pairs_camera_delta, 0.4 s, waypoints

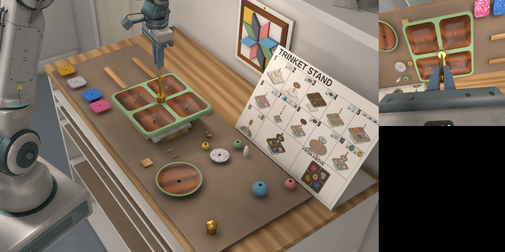R -90 -190 1367, 0 76 65, -49 -57 66, 8. Base. Camera 995, 0 -76 -65

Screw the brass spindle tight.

rotation rx=+0.0 ry=+43.5 rz=+37.1 grip=-8 | base forward=+0 left=+0 turn_left=+0.0
